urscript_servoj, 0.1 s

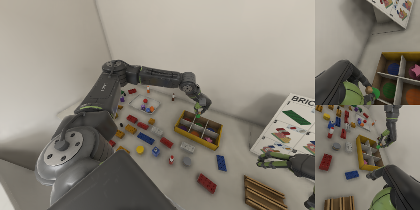R joints 67 63 -54 124 97 -71 -12, 384 -165 150, 0 1 -100, 35 94 1, 96, tips 15 -12 123, 23 101 126, 6 106 125, -10 41 66, -21 39 60. L joints 94 50 -98 105 76 -51 27, 522 151 99, -1 0 -100, -83 56 1, 2, tips 15 -34 124, 16 -58 125, 7 -44 63, -10 -42 57, -22 -42 51. Torso joints 330. Base. Head 43 43. Camera 83 56 523, 53 49 -69, 68 -74 0
servoj([1.1624, 1.0964, -0.9483, 2.1575, 1.6899, -1.2372, -0.2116]) # right
rq_move(0) # right
set_thumb([0.015, -0.012, 0.123]) # right
set_index([0.023, 0.101, 0.126]) # right
set_middle([0.006, 0.106, 0.125]) # right
set_ring([-0.010, 0.041, 0.066]) # right
set_little([-0.021, 0.039, 0.060]) # right
servoj([1.6490, 0.8709, -1.7124, 1.8294, 1.3297, -0.8848, 0.4657]) # left
rq_move(250) # left
set_thumb([0.015, -0.034, 0.124]) # left
set_index([0.016, -0.058, 0.125]) # left
set_middle([0.007, -0.044, 0.063]) # left
set_ring([-0.010, -0.042, 0.057]) # left
set_little([-0.022, -0.042, 0.051]) # left
set_torso([0.330])
set_base([0.000, 0.000, 0.0000])
set_head([0.7442, 0.7548])

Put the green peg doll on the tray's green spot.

servoj([1.1616, 1.0970, -0.9482, 2.1586, 1.6902, -1.2366, -0.2111]) # right
set_index([0.024, 0.106, 0.124]) # right
set_ring([-0.010, 0.041, 0.065]) # right
servoj([1.6218, 0.8132, -1.7130, 1.8185, 1.2702, -0.8781, 0.5355]) # left
rq_move(255) # left
set_thumb([0.016, -0.043, 0.121]) # left
set_index([0.017, -0.049, 0.122]) # left
set_middle([0.007, -0.044, 0.064]) # left
set_ring([-0.010, -0.043, 0.056]) # left
set_base([0.000, 0.000, -0.0001])
set_head([0.7425, 0.7550])
